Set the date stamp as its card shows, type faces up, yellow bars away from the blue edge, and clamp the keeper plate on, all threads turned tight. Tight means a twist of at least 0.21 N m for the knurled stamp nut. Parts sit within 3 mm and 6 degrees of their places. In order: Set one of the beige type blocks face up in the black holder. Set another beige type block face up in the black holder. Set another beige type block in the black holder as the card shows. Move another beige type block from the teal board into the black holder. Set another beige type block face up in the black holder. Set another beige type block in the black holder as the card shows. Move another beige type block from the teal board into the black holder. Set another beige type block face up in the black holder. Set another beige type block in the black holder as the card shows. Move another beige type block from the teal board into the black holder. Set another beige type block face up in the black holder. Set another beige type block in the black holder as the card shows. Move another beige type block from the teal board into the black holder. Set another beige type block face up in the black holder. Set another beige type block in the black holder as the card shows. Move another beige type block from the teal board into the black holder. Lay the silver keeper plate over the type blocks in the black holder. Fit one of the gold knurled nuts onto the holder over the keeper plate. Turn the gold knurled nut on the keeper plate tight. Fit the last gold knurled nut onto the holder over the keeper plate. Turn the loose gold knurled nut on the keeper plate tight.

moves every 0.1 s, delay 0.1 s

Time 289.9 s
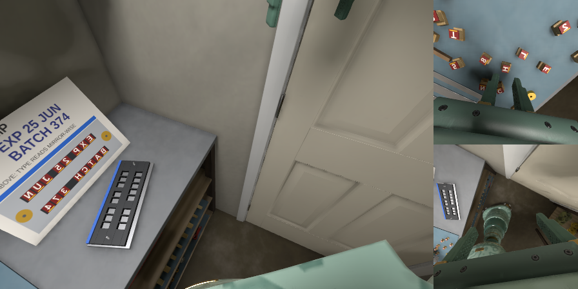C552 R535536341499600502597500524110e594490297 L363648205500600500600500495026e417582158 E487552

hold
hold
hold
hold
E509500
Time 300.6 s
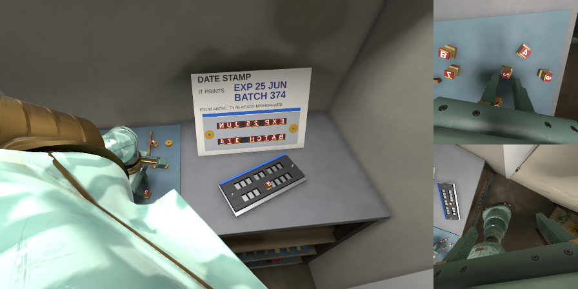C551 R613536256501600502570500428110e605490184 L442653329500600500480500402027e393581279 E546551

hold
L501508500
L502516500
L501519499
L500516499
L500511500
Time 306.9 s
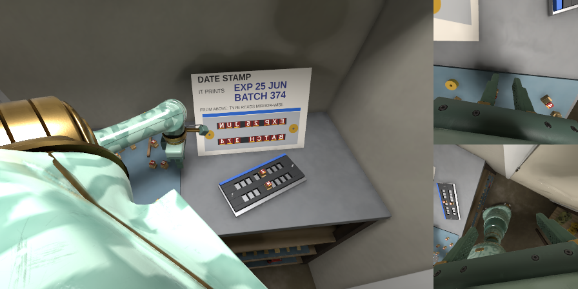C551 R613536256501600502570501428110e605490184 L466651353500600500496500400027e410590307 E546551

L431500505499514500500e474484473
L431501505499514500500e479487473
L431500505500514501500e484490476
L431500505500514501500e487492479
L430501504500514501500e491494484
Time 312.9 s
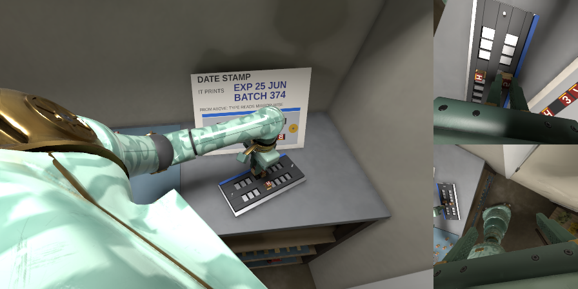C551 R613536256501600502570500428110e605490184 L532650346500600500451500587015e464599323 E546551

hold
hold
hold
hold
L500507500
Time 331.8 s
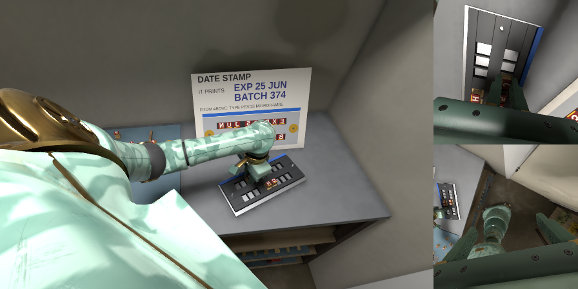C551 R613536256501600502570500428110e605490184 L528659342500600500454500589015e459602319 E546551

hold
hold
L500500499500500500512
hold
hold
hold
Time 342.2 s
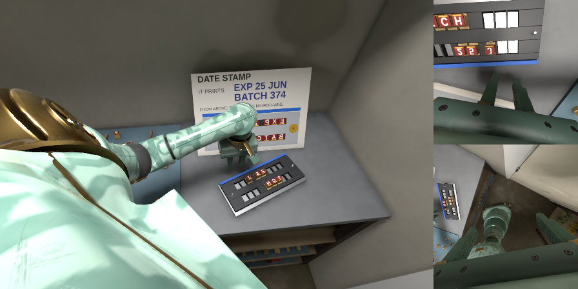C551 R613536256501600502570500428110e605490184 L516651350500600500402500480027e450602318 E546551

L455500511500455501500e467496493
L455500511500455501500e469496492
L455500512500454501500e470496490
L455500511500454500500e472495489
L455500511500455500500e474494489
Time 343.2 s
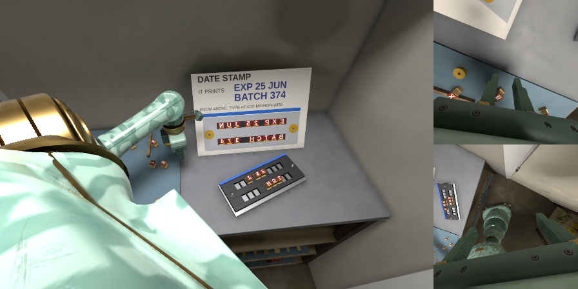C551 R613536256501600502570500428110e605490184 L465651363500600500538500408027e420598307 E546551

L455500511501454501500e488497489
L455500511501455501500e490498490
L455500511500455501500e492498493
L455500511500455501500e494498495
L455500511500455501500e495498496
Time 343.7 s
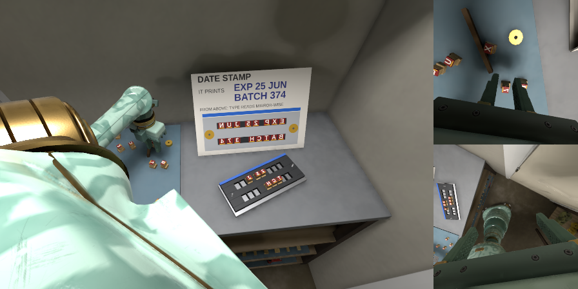C551 R613536256501600502570500428110e605490184 L441651369500600500594500467027e414596302 E546551

L456499511501455501500e497498499
L456500511501455501500
L456501511501455501500
L459501511500458500500
L464501510500463500500
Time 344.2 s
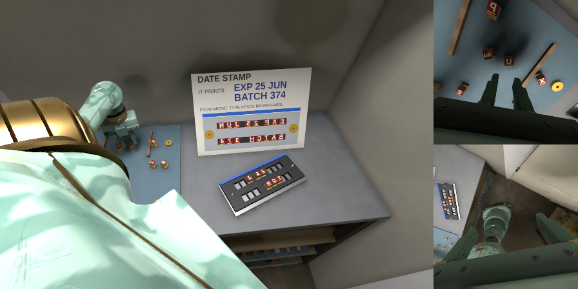C551 R613536256501600502570500428110e605490184 L420651374500600500592500540027e412595302 E546551

L472503508501472501500
L481504504501481501500
L490502502500490501500
hold
hold
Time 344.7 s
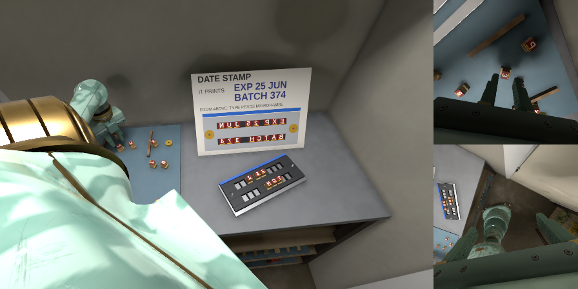C551 R613536256501600502570500428110e605490184 L407653377500600500564500577027e412593305 E546551

L501500500
hold
hold
L500508499
L499515498500501500500
L499518498
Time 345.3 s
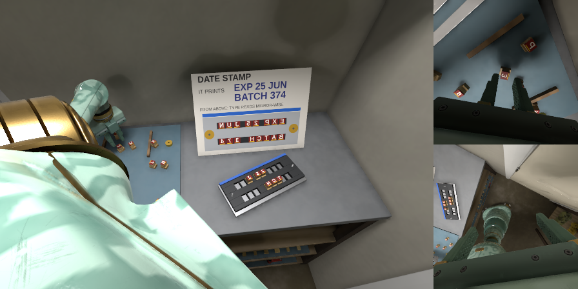C551 R613536256501600502570500428110e605490184 L407654377500600500565500576027e412593305 E546551

L500516499
L500511499
L500506500501500500473
hold
hold
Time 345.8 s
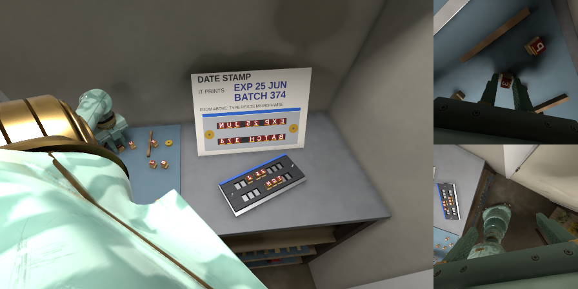C551 R613536256501600502570500428110e605490184 L407661377500600500565500576027e414594306 E546551

hold
L500498499
L500487500
L503475499500501500500
L520472493500508500500
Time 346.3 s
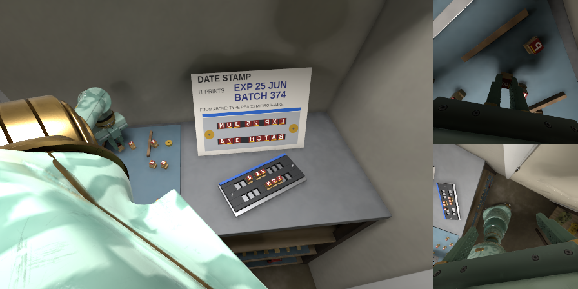C551 R613536256501600502570500428110e605490184 L407658377500600501565500576015e414594305 E546551

L539477485499517500500e499507485
L552486480499523500500e503510484
L559494478499526499500e505509487
L561499477499528499500e506508490
L562500477499528499500e508508495
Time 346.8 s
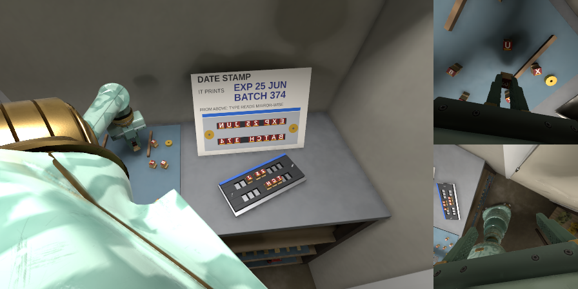C551 R613536256501600502570500428110e605490184 L430649368499600501587500549015e413597298 E546551

L562500477499527499500e510508499
L562500477499527499500e513508502
L561500477499527499500e515508505
L562500477500528499500e518508508
L562500478500528499500e522509510
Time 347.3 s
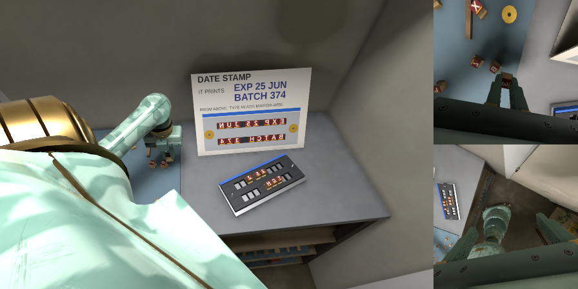C551 R613536256501600502570500428110e605490184 L462649357499600500600501501015e419601298 E546551

L562500478499527499500e527510512
L562500477499527499500e531510512
L561500477500527499500e535510511
L561499477500527499500e539509510
L561499477500527500500e543508509
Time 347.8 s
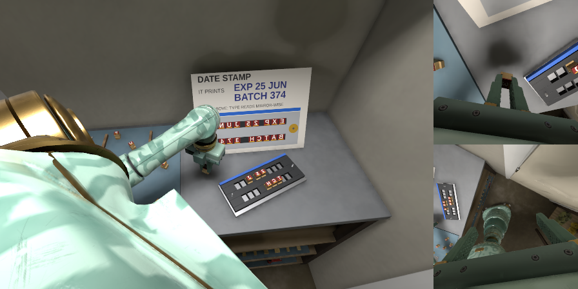C551 R613536256501600502570500428110e605490184 L494650345500600500588500453015e433606303 E546551

L560500478500527500500e545507507
L559500478500526499500e546505504
L554501480499524499500e543503502
L547502482500521499500
L535504486500516499500
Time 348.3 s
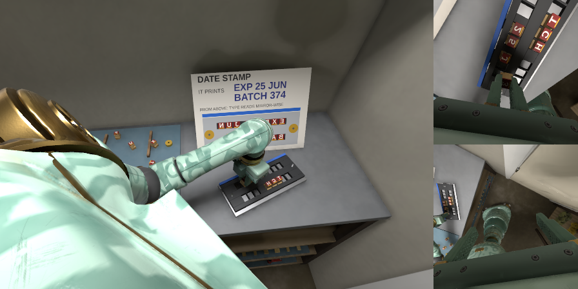C551 R613536256501600502570500428110e605490184 L522650335499600500561500421015e457609307 E546551

L523504491500510499500
L511503496500505499500
hold
L500500500500500500500
hold
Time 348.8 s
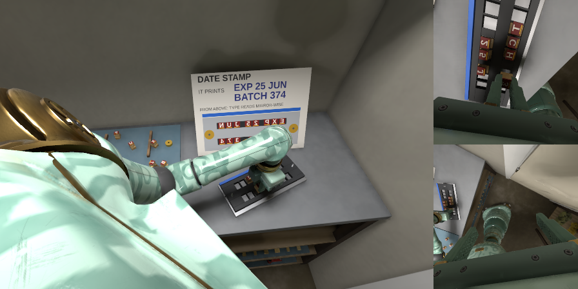C551 R613536256501600502570500428110e605490184 L533652331500600500546500411015e466609307 E546551

hold
L499506500
L498512500
L498514500
L499511500
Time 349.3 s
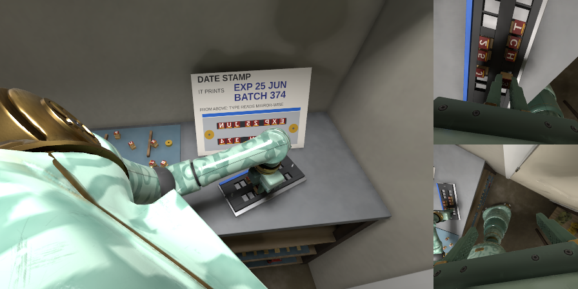C551 R613536256501600502570500428110e605490184 L533655331500600500546500411015e465609307 E546551

L499510500
L500509500
L500506500
hold
hold
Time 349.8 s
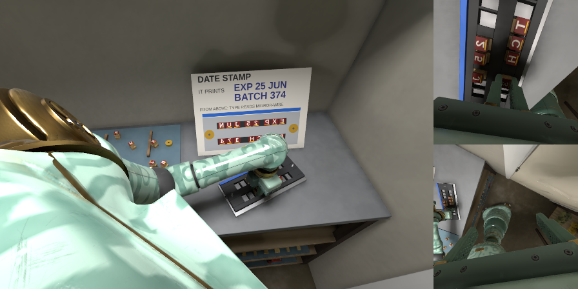C551 R613536256501600502570500428110e605490184 L533659331500600500546500411015e465609307 E546551

hold
L500500500500500500512
hold
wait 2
L499493500
L498481500
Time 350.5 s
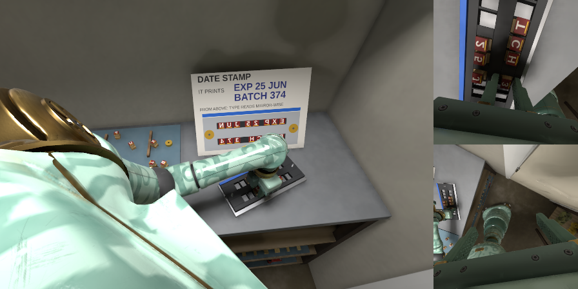C551 R613536256501600502570500428110e605490184 L533659331500600500546500411027e465609307 E546551

L487477507500498500500
L467483518500494500500
L451491527500491500500
L445496531500490500500
L444498531499491500500e458492505
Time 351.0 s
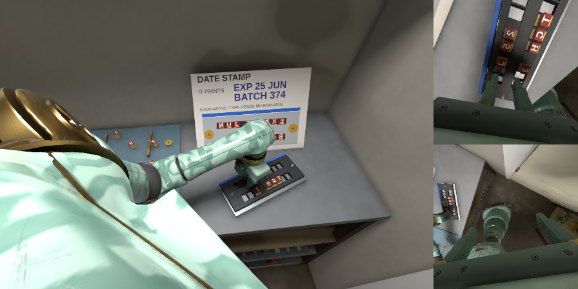C551 R613536256501600502570501428110e605490184 L521651337500600501553500415027e455608309 E546551

L444499531499491501500e460490502
L445500530500490501500e461488502
L445500530501490501500e463487501
L444500530500490500500e466487500
L444500531500490500500e470487500
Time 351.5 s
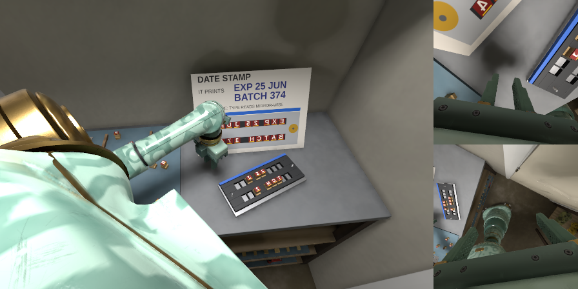C551 R613536256501600502570501428110e605490184 L492651353500600500567500426027e433603311 E546551

L445500531500491501500e474487500
L445500531500491501500e478487500
L444500530500490500500e482488501
L444500530500490500500e485489502
L448500529501491501500e489490504
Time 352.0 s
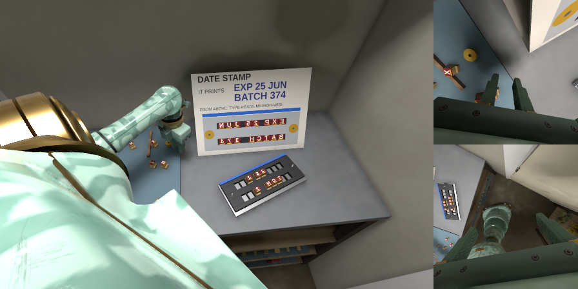C551 R613536256501600502570501428110e605490184 L462651370501600499579499439027e420596311 E546551

L454501526501492501500e493491506
L463502520500493501500e497493506
L473503514500495501500
L484503509
L493502503501499500500
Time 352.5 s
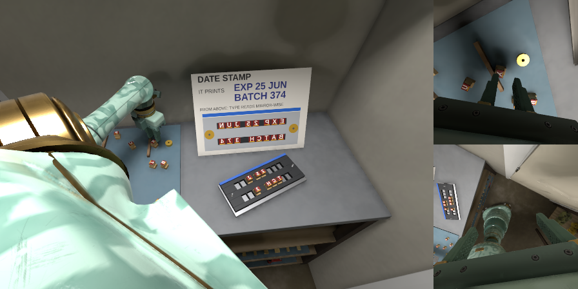C551 R613536256501600502570500428110e605490184 L440652382500600499587499450027e417592314 E546551

hold
hold
L501500500
L501504500
L500512499
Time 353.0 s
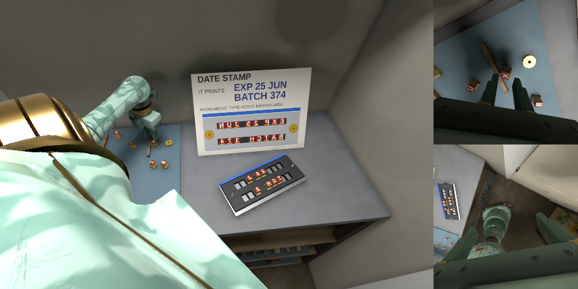C551 R613536256501600502570500428110e605490184 L439652383500600500587500451027e417591314 E546551

L499517498
L499518499
L500514500
L500508500
L500503499500500500473
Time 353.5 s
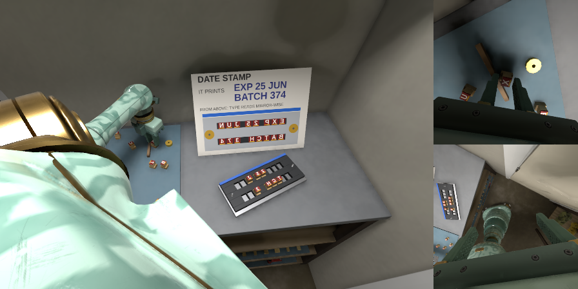C551 R613536256501600502570500428110e605490184 L439660383500600500587500451027e420593313 E546551

hold
hold
hold
L500492500
L500478500
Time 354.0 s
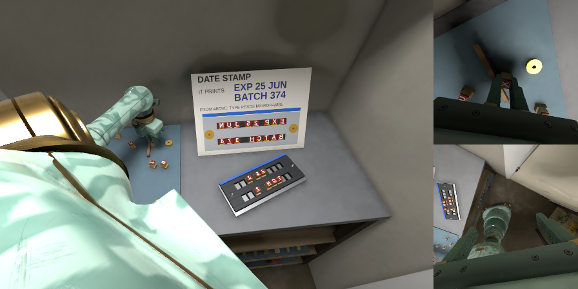C551 R613536256501600502570500428110e605490184 L439661383500600500587500451015e420594313 E546551

L512471497500502500500
L535474491500505500500
L555483486500508500500e513506505
L565492484499509500500e522510507
L567497484499510500500e527512508
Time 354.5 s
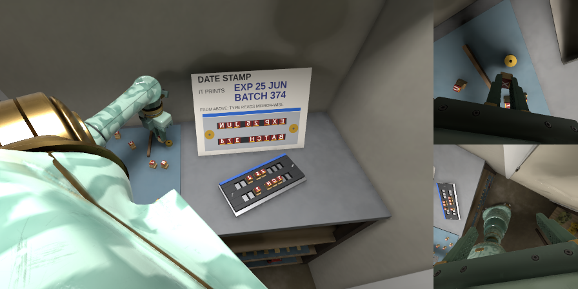C551 R613536256501600502570500428110e605490184 L451650379500600501584501445015e419593314 E546551

L567499483500510499500e531512508
L567500483500510499500e535512508
L567500483500510499500e540511507
L567500483500510499500e544511506
L567499482500510500500
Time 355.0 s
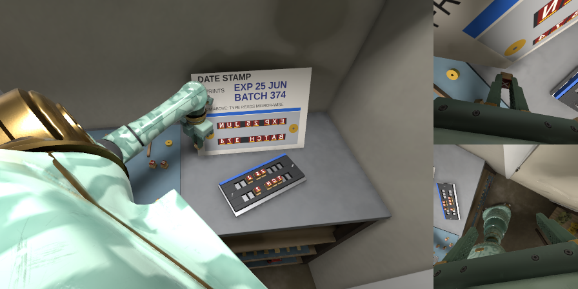C551 R613536256502600502570500428110e605490184 L487649371500600500572500431015e437599318 E546551

L566500482500509500500
L567499483500509499500
L567499483500510499500
L566499483500510499500
L563500483500509499500
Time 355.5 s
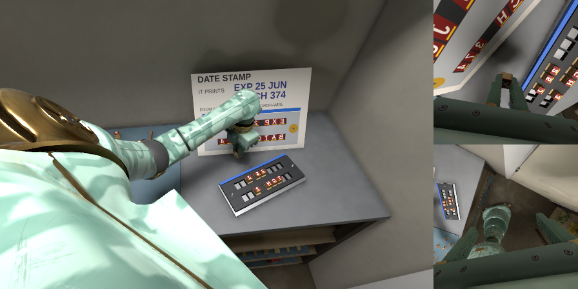C551 R613536256502600502570500428110e605490184 L522649362500600500559500419015e463601320 E546551

L558501485500508499500
L547503488501507500500
L534505491501505500500
L519505495500503499500
L507502498
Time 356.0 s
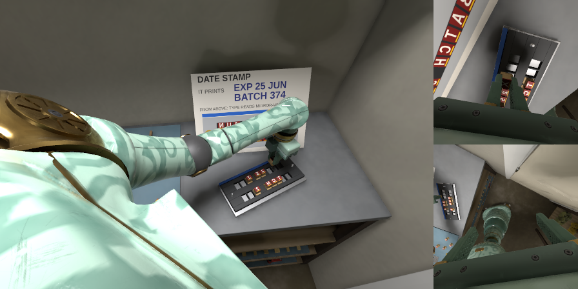C551 R613536256501600502570500428110e605490184 L550651355499600500547501412015e486596319 E546551

hold
hold
hold
L500507499
L500513499
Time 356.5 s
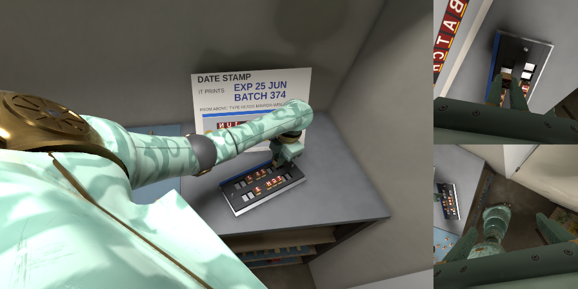C551 R613536256501600502570500428110e605490184 L552651354500600500546500411015e488595319 E546551

L500514499
L500511500
L500510500
L500509500
hold
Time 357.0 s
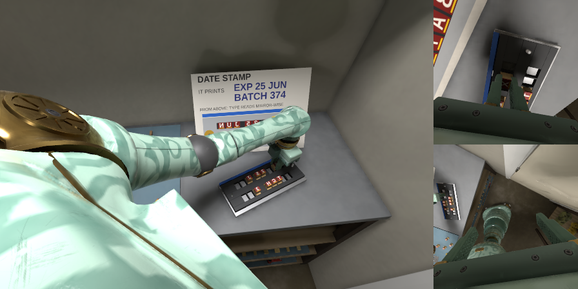C551 R613536256501600502570500428110e605490184 L552658354500600500546500411015e489595319 E546551

L499501500
hold
hold
L500500500500500500512
hold
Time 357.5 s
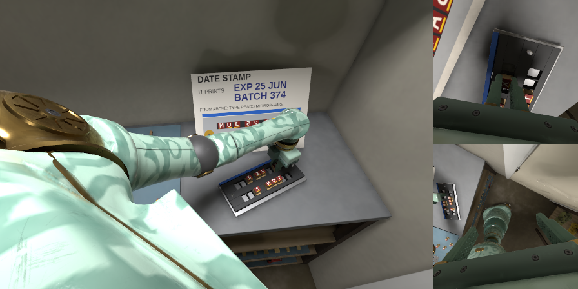C551 R613536256501600502570500428110e605490184 L552659354500600500547500411015e489595318 E546551

hold
hold
L500497500
L498487500
L493477501
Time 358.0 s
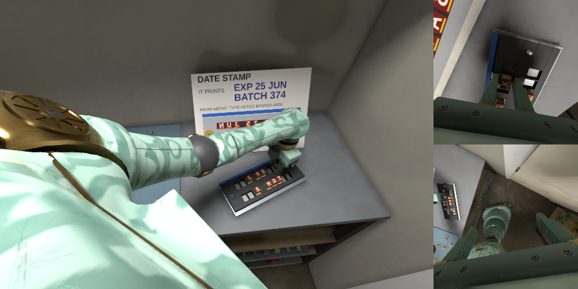C551 R613536256501600502570500428110e605490184 L552658354500600500546500411027e489595318 E546551

L473480505500498500500
L452488509500497500500
L438495512500497500500
L435498513499497501500
L436500512499496501500
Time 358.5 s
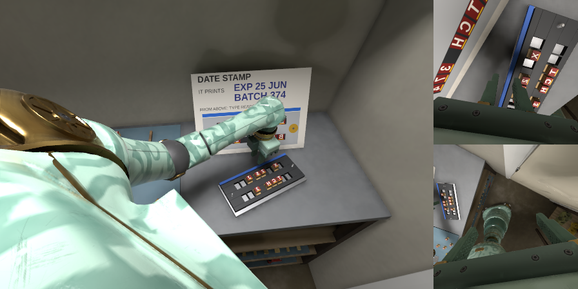C551 R613536256501600502570500428110e605490184 L532651358501600501550500413027e472601319 E546551

L436500512
L435500512500497500500
L435500513500496500500e450495496
L436501513499496501500e453493494
L437501512499497501500e455490494
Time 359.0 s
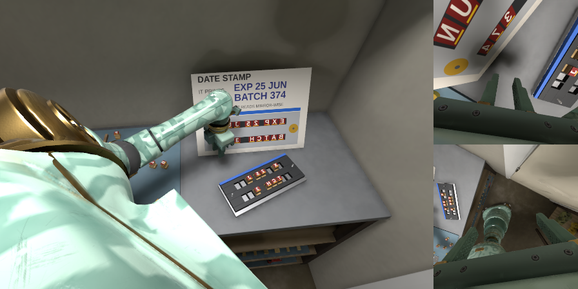C551 R613536256501600502570501428110e605490184 L501651364501600500554500416027e444601319 E546551

L437500512500497501500e456487493
L437499512500496500500e459486491
L436500512500496500500e463486490
L436500512500497500500e468486489
L437500513500497501500e473487489
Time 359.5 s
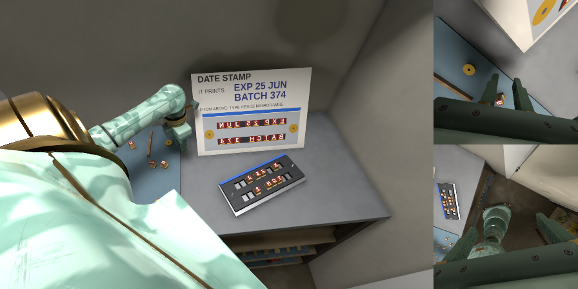C551 R613536256501600502570501428110e605490184 L465651371501600500560500420027e422594314 E546551

L437499513500496501500e477488490
L437500512500496501500e480489491
L438500512500497501500e484490493
L444501510500497501500
L451502509
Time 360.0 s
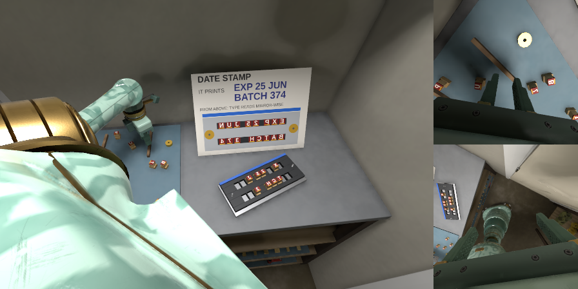C551 R613536256501600502570500428110e605490184 L435651377500600500564500423027e410588309 E546551

L463503507500498501500
L475504505
L487503502
hold
hold
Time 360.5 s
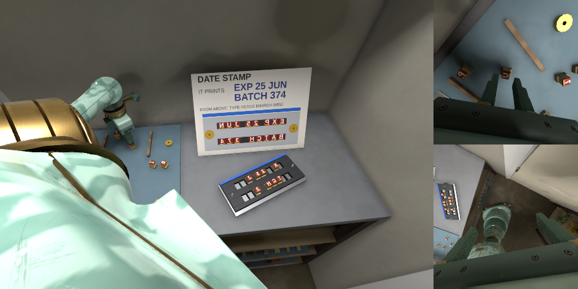C551 R613536256501600502570500428110e605490184 L417652380500600500566500425027e407586310 E546551

hold
hold
L500509500
L500517500
L501519500
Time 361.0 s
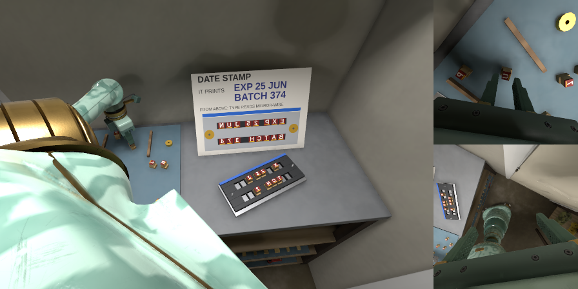C551 R613536256501600502570500428110e605490184 L417655380500600500566500425027e408586310 E546551

L500516500
L500511500
L500506500501500499473
hold
L500500499500499500500
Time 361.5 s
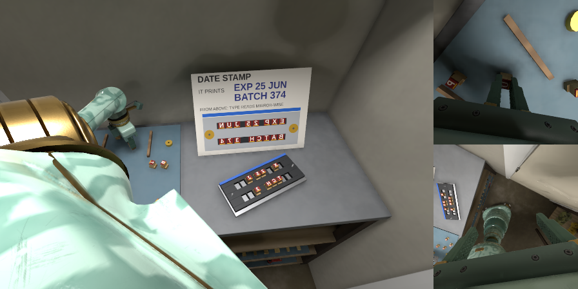C551 R613536256501600502570500428110e605490184 L417661381500600500567500425015e411589310 E546551

L500500499
L500498500
L500486500
L503473499500501500500
L521472491500502500500
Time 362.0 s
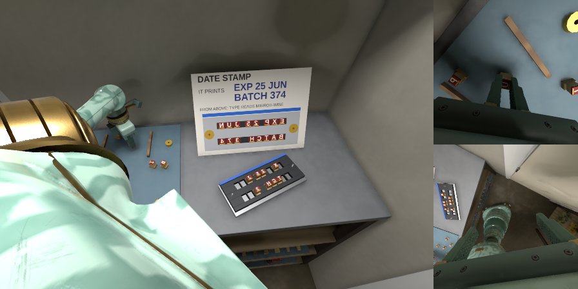C551 R613536256501600502570500428110e605490183 L417658380500600500567500426015e410588310 E546551

L542478483500503500500e495501491
L556487477499504500500e501506492
L562494475499504499500e506508497
L563499475499504499500e509509501
L564500475500504499500e513510505
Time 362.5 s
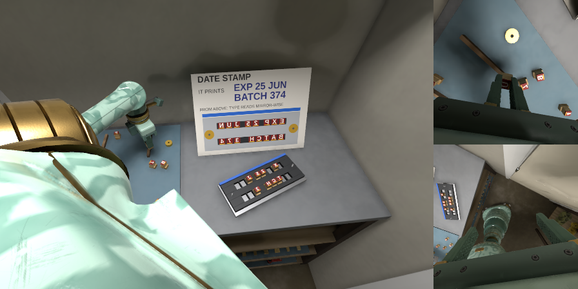C551 R613536256501600502570500428110e605490184 L442650371499600500562501422015e408588306 E546551

L564500475500504499500e517511507
L564500474500504499500e522512509
L564500474499505499500e527514510
L564499474499505499500e533516510
L564499475500504499500e538518509
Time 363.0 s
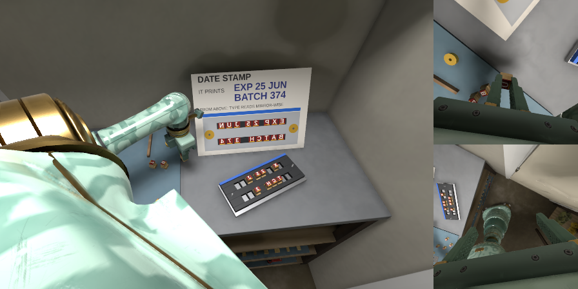C551 R613536256501600502570500428110e605490184 L475650358500600500556500417015e418594310 E546551

L563500475500504500500e542518507
L563500474500505500500e546517506
L562499475500505499500e548515503
L557500477500504499500e546513500
L550502480500503499500e542510497
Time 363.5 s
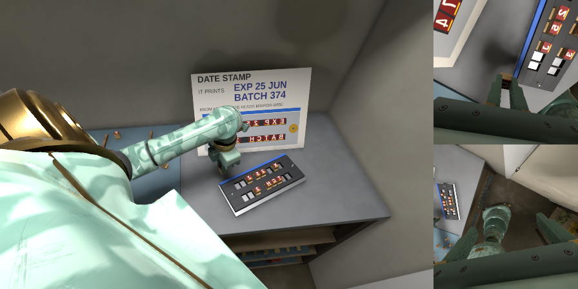C551 R613536256501600502570500428110e605490184 L505650346499600500550500413015e440603314 E546551

L537504485500502499500
L525505489500502499500
L512503495
L504501498
hold
